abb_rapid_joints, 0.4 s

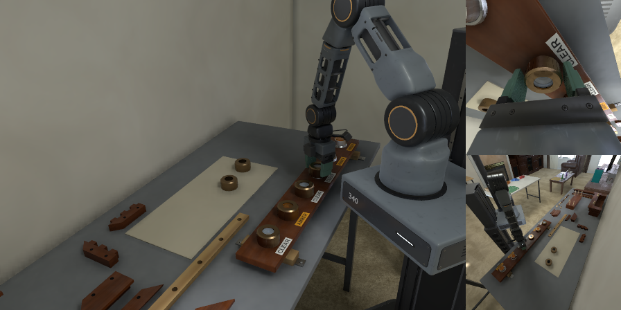R joints 85 39 127 1 15 -93, 92 -341 868, 0 0 -100, -13 99 0, 65. Torso joints 587. Base. Camera 705 584 1474, -29 -85 -45, -93 36 -6
MoveAbsJ [84.8,38.8,126.7,1.2,14.8,-93.4], vmax, fine, tool0;
g_MoveTo 64.6;
Set_torso [586.8];
Set_base [0.0,0.0,0.0];

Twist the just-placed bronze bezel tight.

MoveAbsJ [84.7,38.8,126.5,0.8,15.0,-111.4], vmax, fine, tool0;
g_MoveTo 52.6;
Set_base [-0.1,0.0,0.0];
